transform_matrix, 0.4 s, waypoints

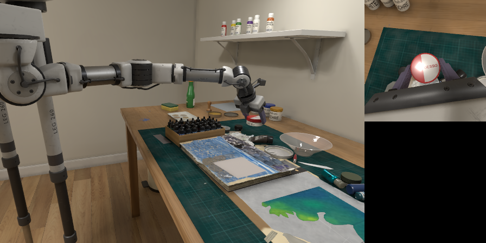R 740 631 74, 24 54 -81, 92 -40 1, 67. Camera 846 -359 350, -39 87 -29, 91 41 1
matrix: 0.314 0.918 0.241 0.740 0.746 -0.396 0.535 0.631 0.587 0.012 -0.810 0.074; gripper: 0.067

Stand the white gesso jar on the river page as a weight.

matrix: 0.338 0.905 0.258 0.742 0.739 -0.425 0.523 0.552 0.583 0.014 -0.812 0.096; gripper: 0.049
